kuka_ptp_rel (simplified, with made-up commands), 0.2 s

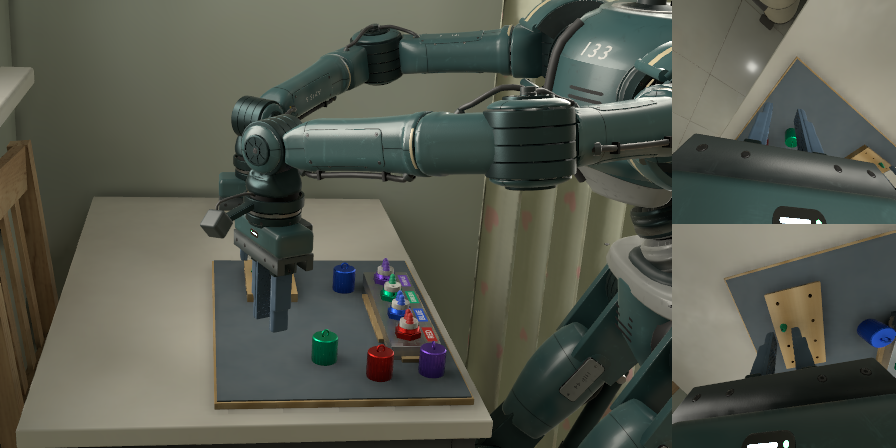R joints 83 27 -97 75 -93 79 -41, 541 -144 59, -1 0 -100, -100 1 1, 22. L joints 94 36 -105 80 -84 79 -113, 541 210 116, 0 0 -100, 41 -91 0, 31. Torso joints 352. Base. Camera 625 1305 622, -13 -93 -33, -99 12 5

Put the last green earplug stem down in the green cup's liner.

R: PTP_REL {A1 -0.71, A2 -0.21, A3 -0.23, A4 -0.40, A5 -0.42, A6 -0.69, A7 -0.08}
